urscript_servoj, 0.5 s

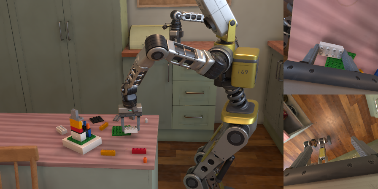R joints 138 63 -119 107 -67 98 -140, 388 -309 304, 0 0 -100, 0 -100 0, 110. L joints -54 137 13 104 113 -39 151, 409 340 45, 0 0 -100, 88 48 1, 62. Torso joints 385. Base. Camera -184 1515 725, 38 -85 -36, -92 -40 -3
servoj([2.4015, 1.0951, -2.0773, 1.8644, -1.1615, 1.7083, -2.4379]) # right
rq_move(0) # right
servoj([-0.9436, 2.3922, 0.2332, 1.8173, 1.9663, -0.6768, 2.6322]) # left
rq_move(110) # left
set_torso([0.385])
set_base([0.000, 0.000, 0.0000])

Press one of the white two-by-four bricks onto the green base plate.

servoj([2.4008, 1.0934, -2.0773, 1.8631, -1.1602, 1.7088, -2.4377]) # right
servoj([-0.9451, 2.3918, 0.2345, 1.8155, 1.9683, -0.6791, 2.6296]) # left
rq_move(133) # left
set_base([0.050, -0.001, -0.0352])
